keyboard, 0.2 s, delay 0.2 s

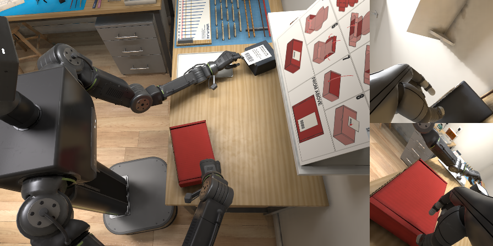R -7 805 185, 0 100 0, -13 0 99, 24, tips 12 14 105, 13 64 105, 6 36 63, -8 34 55, -18 33 50. L 163 845 699, 82 47 33, -44 88 -18, 13, tips 13 -21 104, 13 -57 105, 6 -37 62, -8 -34 55, -18 -32 50. Base. Camera 1723, -9 90 43, 99 10 0

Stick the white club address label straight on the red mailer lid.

L> d12 w5 x10 thumb 0 -3 0 index 0 4 0
